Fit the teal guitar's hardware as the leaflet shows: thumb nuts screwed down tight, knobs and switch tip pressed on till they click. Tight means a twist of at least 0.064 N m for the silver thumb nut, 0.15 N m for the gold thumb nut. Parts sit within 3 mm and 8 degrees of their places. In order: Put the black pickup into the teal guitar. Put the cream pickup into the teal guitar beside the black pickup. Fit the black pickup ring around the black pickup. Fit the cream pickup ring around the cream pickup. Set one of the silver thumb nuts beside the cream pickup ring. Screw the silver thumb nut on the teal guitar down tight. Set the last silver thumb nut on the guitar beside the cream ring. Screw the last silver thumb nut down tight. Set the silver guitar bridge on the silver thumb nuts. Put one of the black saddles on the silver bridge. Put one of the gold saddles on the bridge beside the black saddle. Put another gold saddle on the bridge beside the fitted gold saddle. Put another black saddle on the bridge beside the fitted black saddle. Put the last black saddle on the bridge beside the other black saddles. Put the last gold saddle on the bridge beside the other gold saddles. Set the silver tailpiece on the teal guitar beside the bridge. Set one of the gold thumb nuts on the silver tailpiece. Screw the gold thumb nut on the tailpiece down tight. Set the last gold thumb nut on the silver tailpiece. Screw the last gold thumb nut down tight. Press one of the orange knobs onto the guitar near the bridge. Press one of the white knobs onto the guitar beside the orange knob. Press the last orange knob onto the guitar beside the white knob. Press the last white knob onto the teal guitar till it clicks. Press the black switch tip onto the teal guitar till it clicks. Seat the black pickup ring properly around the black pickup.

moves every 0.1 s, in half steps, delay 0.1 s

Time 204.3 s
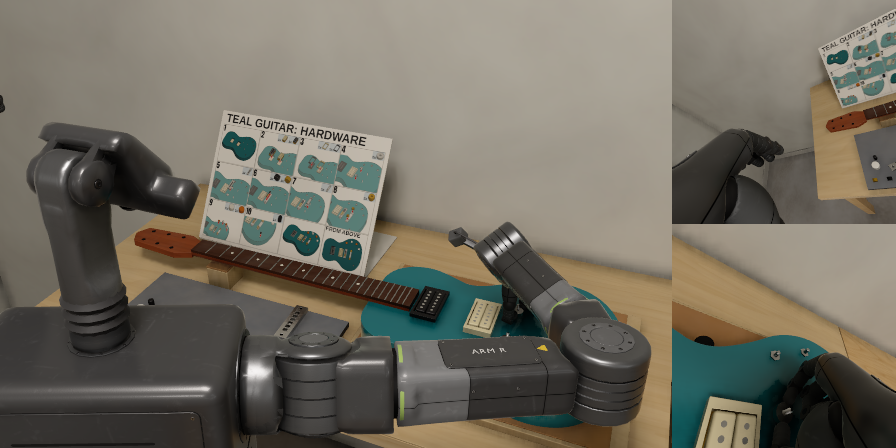C531 R579695491500600500572500570010t516529606i519564608m507545563r490543556l478541551e574639395 L369592478501600501500501400096t515512623i521394624m504394625r487393622l472396602e320601431

Rt501498500r500497505l500499503
Ri499503500m500500506r500499506l501499505
Rt501500500m499500506
R498494501r500501503l500500503
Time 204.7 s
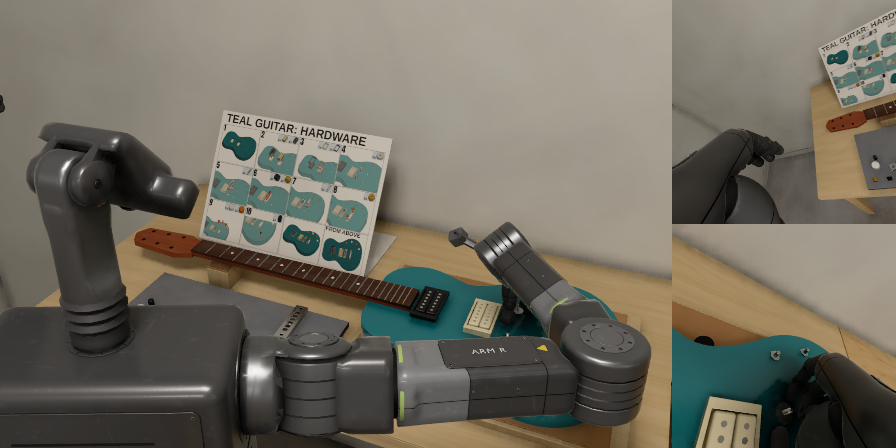C531 R579695491500600500572500570016t517525607i517570608m507544569r490540561l478540555e574639395 L369592478501600501500501400096t515512623i521394624m504394625r487393622l472396602e320601431

R498490501r500500502l500500502
R498482501i500499500m500500501r500500502l500500502
R497478499i500498500
R499474498r500499501
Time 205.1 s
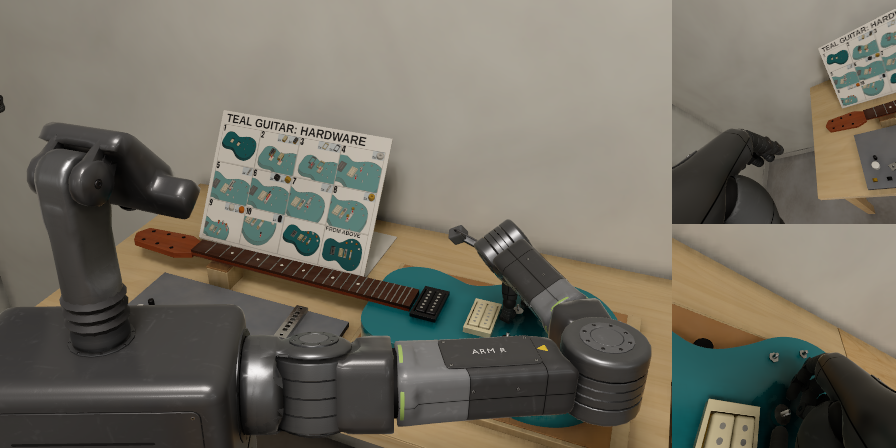C531 R579694491500600500572500570017t517525606i517571608m506544574r490541565l478540558e574639395 L370592478501600501500501400096t515512623i521394624m504394625r487393622l472396602e320601431

R499474498l500499501
hold
R497492499
hold
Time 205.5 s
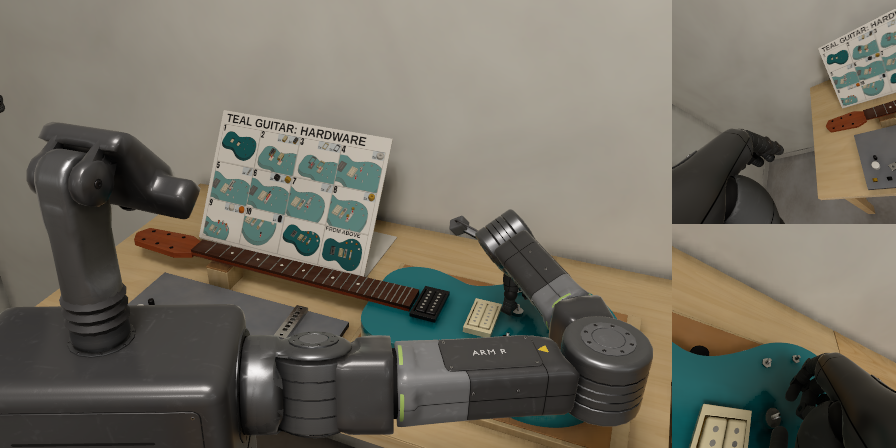C531 R579689491500600500572500570016t517525606i517569608m506543574r490540566l478539560e574638395 L369592478501600501500501400096t515512623i521394624m504394625r487393622l472396602e320601431

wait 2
Rt500501500i500498500
Rt500504499i501496499m500500499r500501498l501501498
R498512501t500501500i500498500m500500501r499500500l501500500
R499532503i500500501m500500501r500500501
R499536503497478499500i500501501l500500501
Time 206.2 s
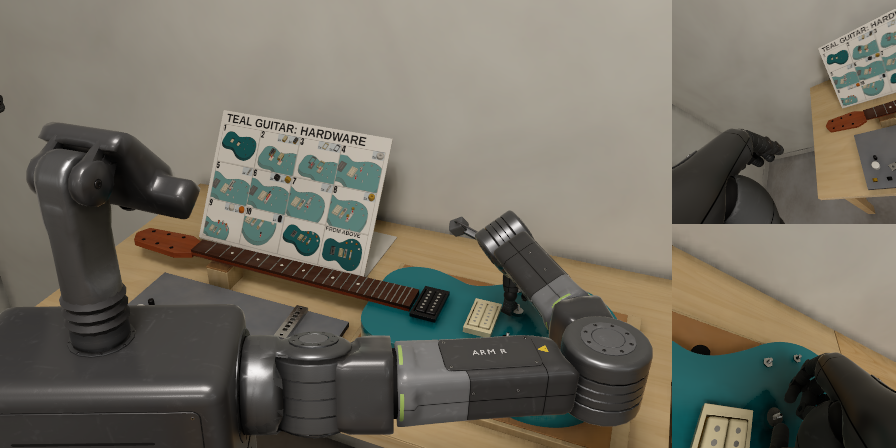C531 R579691491500600500572500570012t517528606i517567607m506543574r490540565l479539559e574638395 L369592478501600501500501400096t515512623i521394624m504394625r487393622l472396602e320601431

R499518503500440500500i500501500
R500502500502430499500
R501496497502456499500
hold
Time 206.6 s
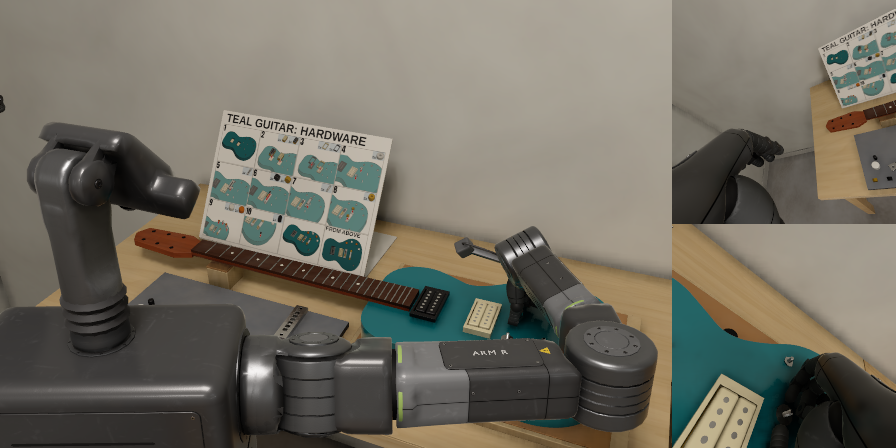C531 R579695491500600500543500590014t517527606i517568608m506543574r490540566l479539560e575637392 L370592478501600501500501400096t515512623i521394624m504394625r487393622l472396602e320601431

hold
hold
R498498501500470500500
R497498499498438501500
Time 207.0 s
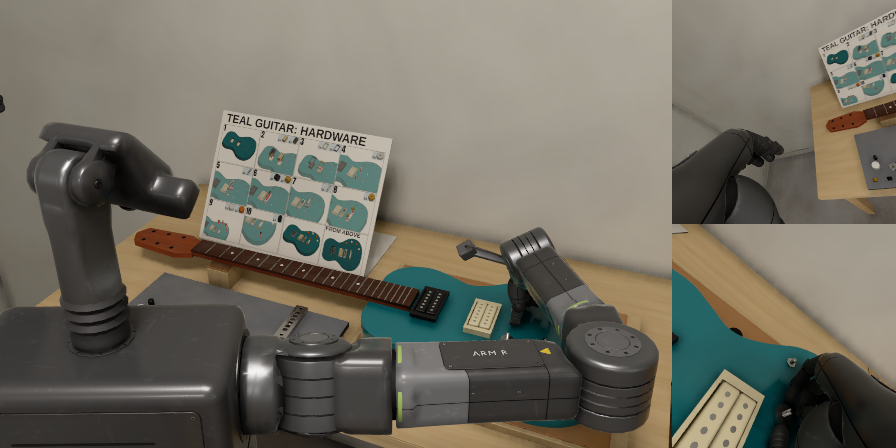C531 R579695491500600500540500592014t517527606i517568608m506543574r490540566l479539560e575637391 L369592478501600501500501400096t515512623i521394624m504394625r487393622l472396602e320601431

R500498500500430500500
R499498503503454501500
hold
hold
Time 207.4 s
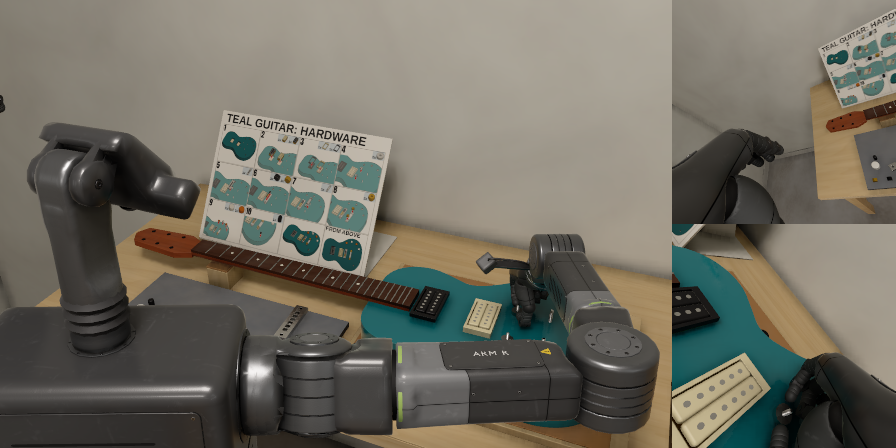C531 R579695492500600500503500600014t517527606i517568608m506543574r490540566l479539560e575636391 L370592478501600501500501400096t515512623i521394624m504394625r487393622l472396602e320601431

hold
Rt500503500i500497500
Rt500505500i500495500
hold
Ri501495500
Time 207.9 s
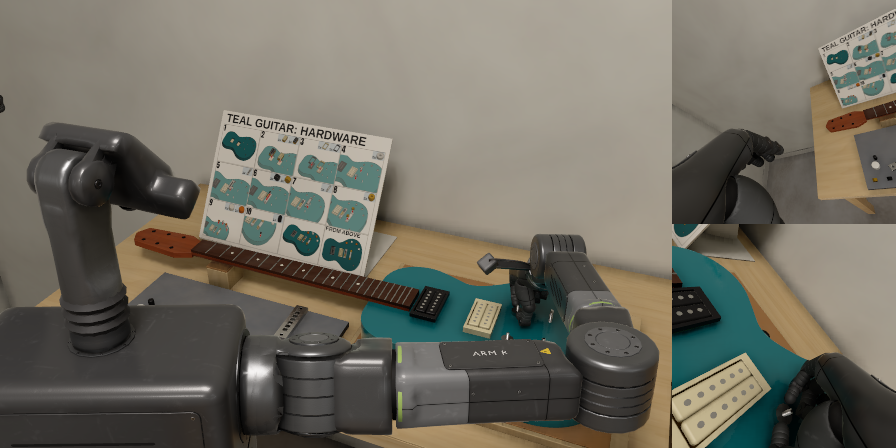C531 R579695492500600500502500600011t517529606i517565608m506543574r490540566l479539560e575637391 L369592478501600501500501400096t515512623i521394624m504394625r487393622l472396602e320601431

Rt500497500i500495500
Rt500499499i500498499m500500499r500500499l500500499
Rt501504498i501496497m500500497r500500497l500500498
Rt501509496i502492495l501500497
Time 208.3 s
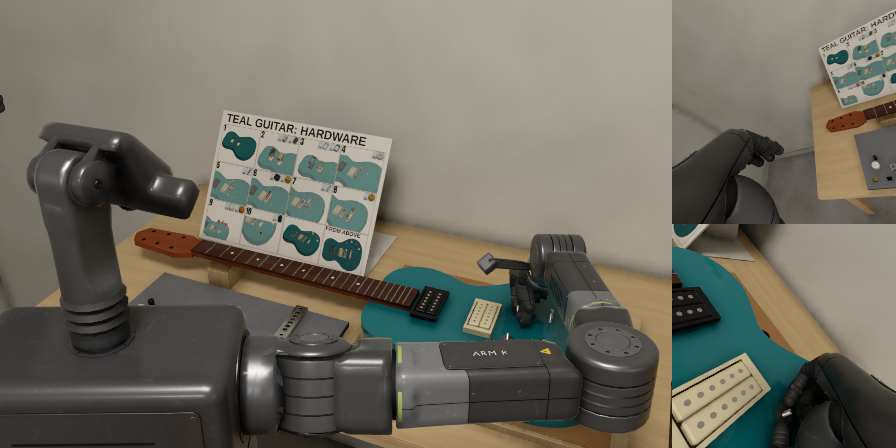C531 R579695492500600500502500600009t517529606i518561608m506543574r490540566l479539559e575636391 L369592478501600501500501400096t515512623i521394624m504394625r487393622l472396602e320601431

Rt501509496m500500497r500500497
Rt501510496i502490495m500500497r500500497l501501497
R497498499500506500500t501510496m500500497r500500497
R497498499499524498500m500500497r500500497l500500498
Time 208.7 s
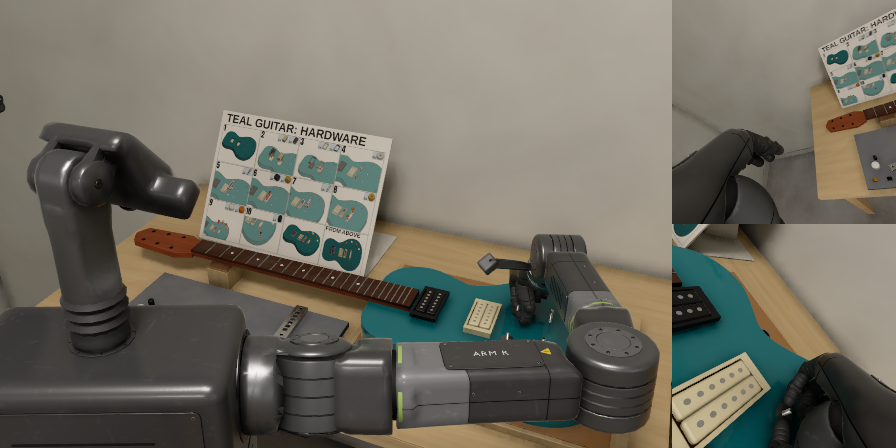C531 R579695492500600500502500600006t518531606i519561607m506543570r490540562l479540556e575636391 L370592478501600501500501400096t515512623i521394624m504394625r487393622l472396602e320601431

R496498497497544499500i501489495m500500497r500500497l500500498
R497498499500554500500
R499500498500550500500m500500497r500501497l500501498
R499500498500532500500
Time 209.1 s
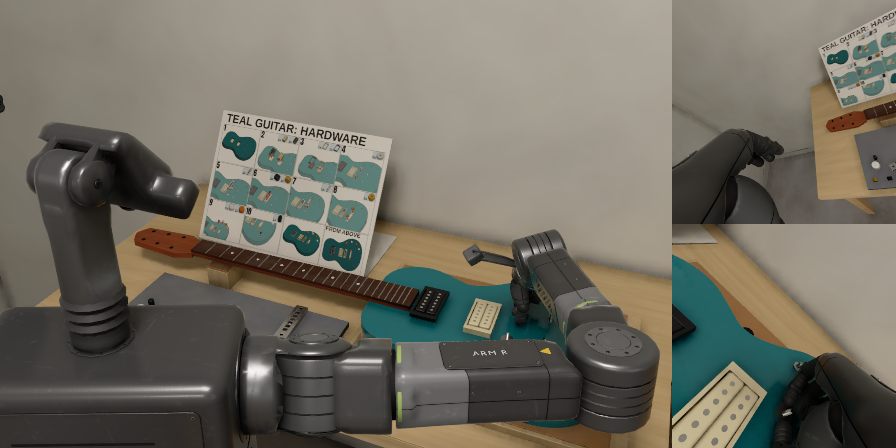C531 R579695491500600499526501596006t515531606i518562608m506543567r491540559l479540554e575636390 L369592478501600501500501400096t515512623i521394624m504394625r487393622l472396602e320601431

R498500501500514500500
Rt504510495m500501498r499501499l500501499
hold
hold
R496500502500514500500t505510495m500501499r500502499l500500499
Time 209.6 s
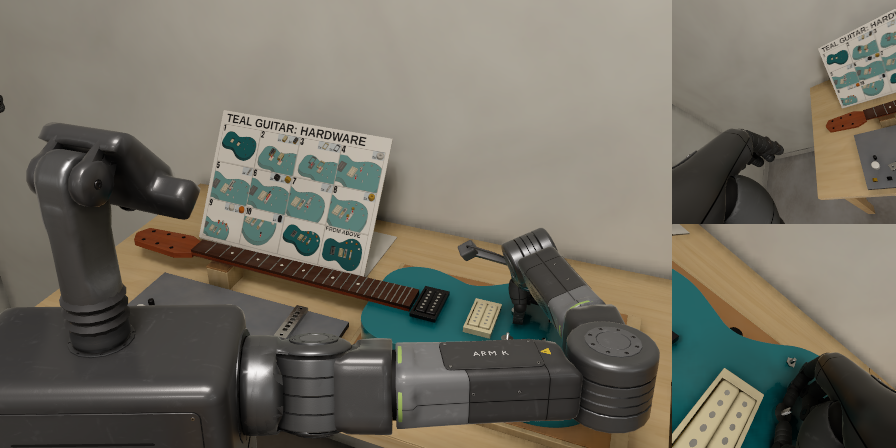C531 R579695491500600500540500592006t515532606i518561608m506544563r490541557l478541552e575636391 L370592478501600501500501400096t515512623i521394624m504394625r487393622l472396602e320601431

R496500500500534500500
R496500500499550498500
R495500503499556498500
R495498503500544500500
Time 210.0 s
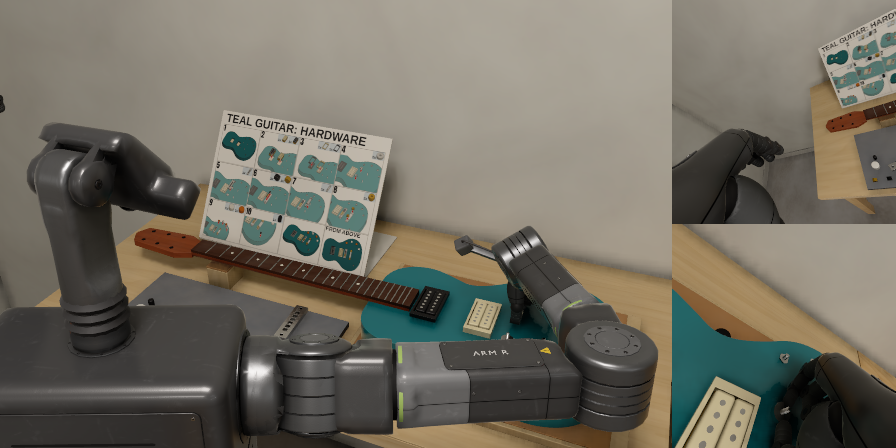C531 R580695491500600500557500582006t515532606i518561608m506545562r490543556l478541551e575637392 L370591478501600501500501400096t515512623i521394624m504394625r487393622l472396602e320601431

hold
R495498504500506500500
hold
hold
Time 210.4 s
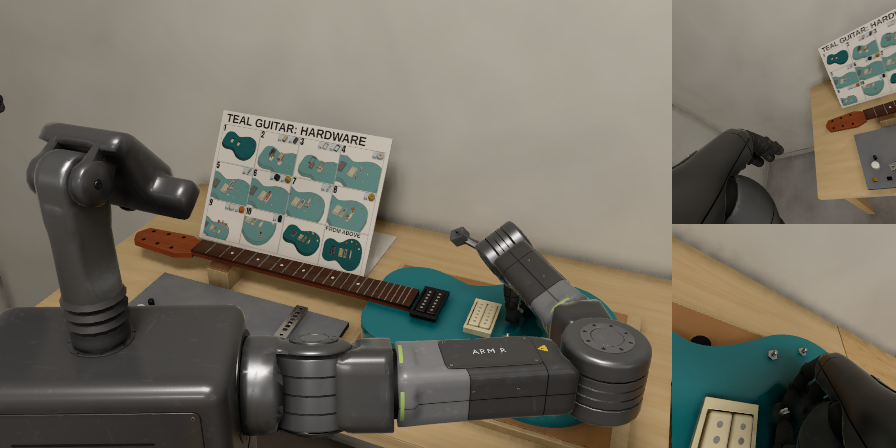C531 R580695491500600500572500569006t514532607i518561608m506545562r490543556l478541551e574639395 L370591478501600501500501400096t515512623i521394624m504394625r487393622l472396602e320601431

R494500505t505507496i501493496
Rt501502499i500498499
Rt500499500i500501500
Rt500498500i500501500
Rt501497500i500502500
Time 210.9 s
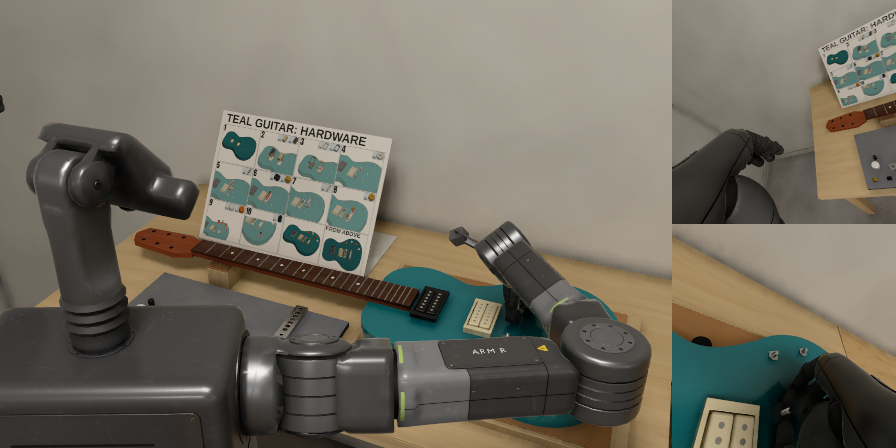C531 R579695491500600500572500569007t513531606i518562608m506545562r490543556l478541551e574639396 L369591478501600501500501400096t515512623i521394624m504394625r487393622l472396602e320601431

Rt501497501i500503500
Rt501494501i499507500m500499502r500499502l500499501
Rt502494500i499505500m500498507r500498504l500499504
Rt503495499i499504500m500498507r500497505l501498504
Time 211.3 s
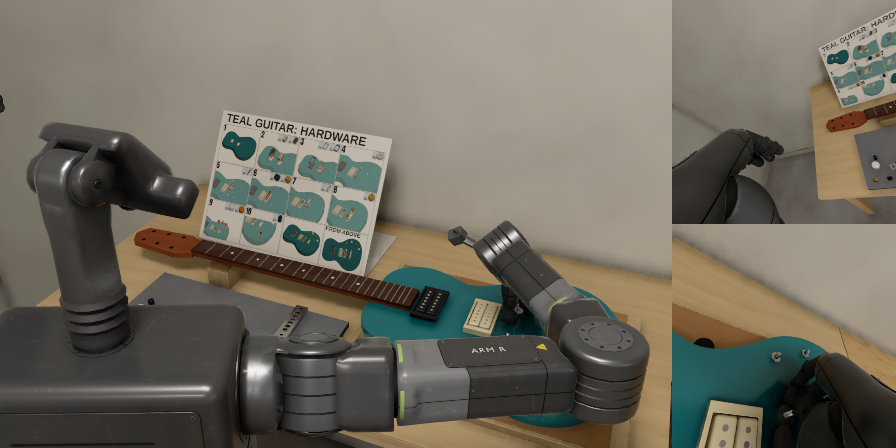C531 R579695491500600500572500569014t514526607i517567608m506545563r490543557l478541551e574639396 L369592478501600501500501400096t515512623i521394624m504394625r487393622l472396602e320601431

Rt503499499m500499507r500499506l501499505
R499496498t502502500m500500505l500500502
R499494498m500501504r500501503l500500502
R499488498r500500502l500500502
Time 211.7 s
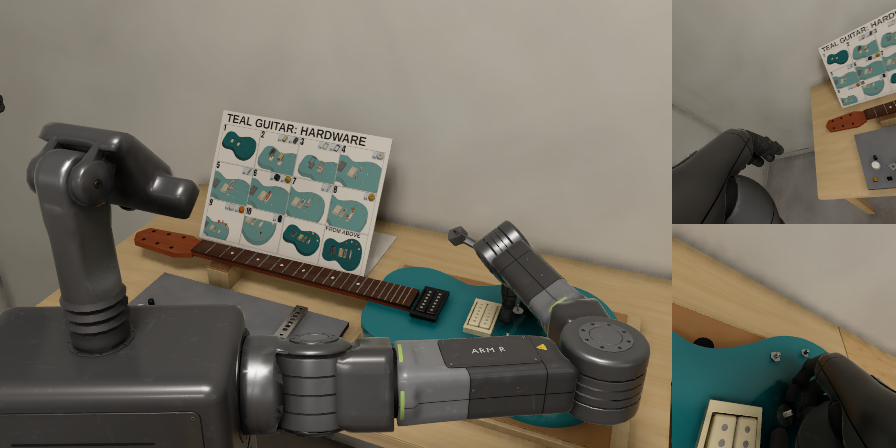C531 R579695491500600500572500569017t517524606i517569608m506543572r490541563l478540556e574639396 L369592478501600501500501400096t515512623i521394624m504394625r487393622l472396602e320601431

R497482499r500500502
R497476499m500500501l500500502
R498474501r500499501
R498474501l501500501
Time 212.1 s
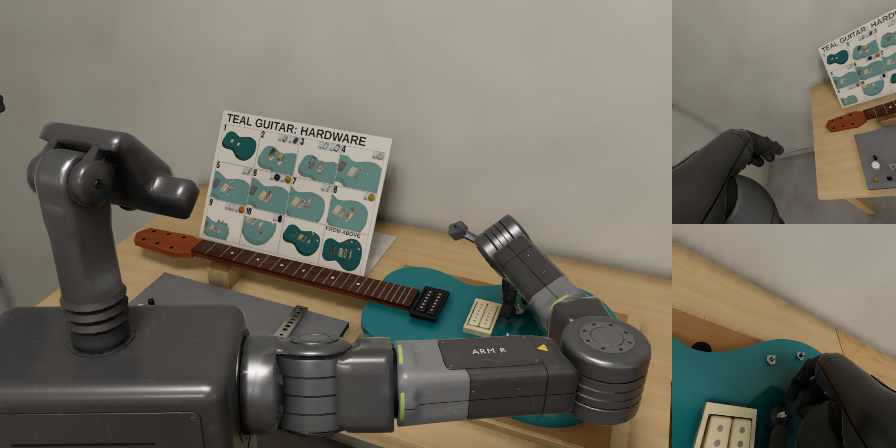C531 R579692491500600500572500569016t517525607i517569608m506544574r490541565l478539559e574639396 L369592478501600501500501400096t515512623i521394624m504394625r487393622l472396602e320601431

R499484498
hold
hold
R498494501
R494474501
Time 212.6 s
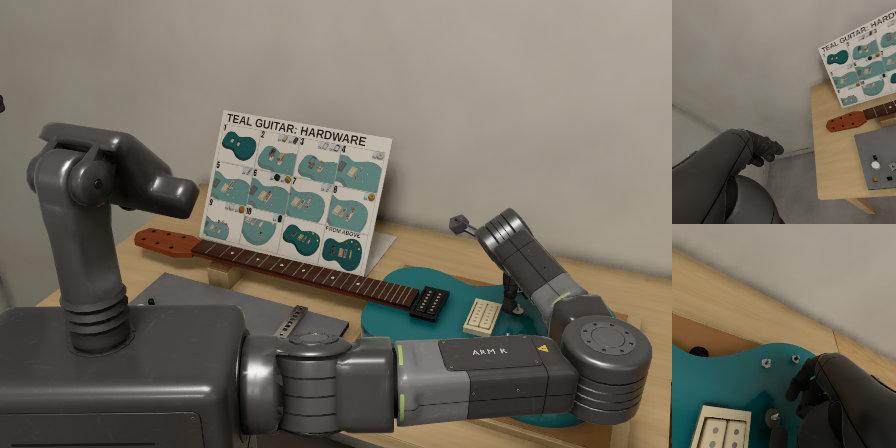C531 R579689491500600500572500569016t517526607i517569608m506544574r490540566l479539559e574638395 L369592478501600501500501400096t515512623i521394624m504394625r487393622l472396602e320601431

R486454503500498500500t500497500i500502500
R464454504500486500500
R443466506500474500500i500502500
R429480506500466500500
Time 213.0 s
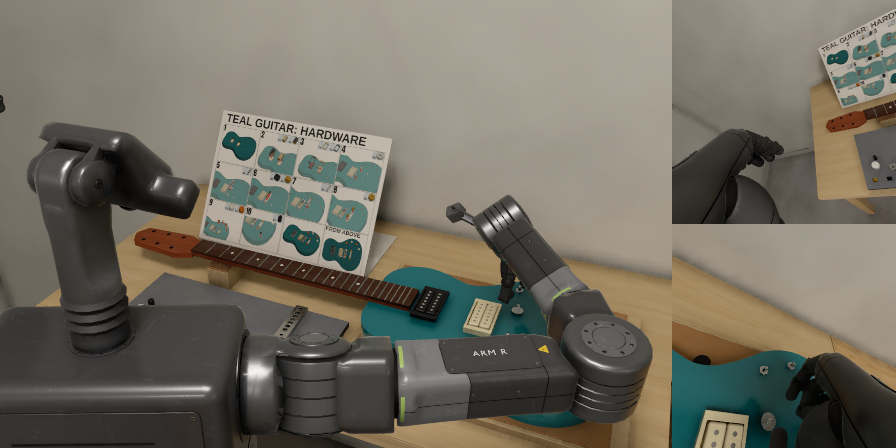C531 R576683492500600500570500572019t517524607i517571608m506544574r490540566l479539559e574638396 L370592478501600501500501400096t515512623i521394624m504394625r487393622l472396602e320601431

R427490507500462500500
R427496507500460500500
R427498507500460500500
R427498507500460500500
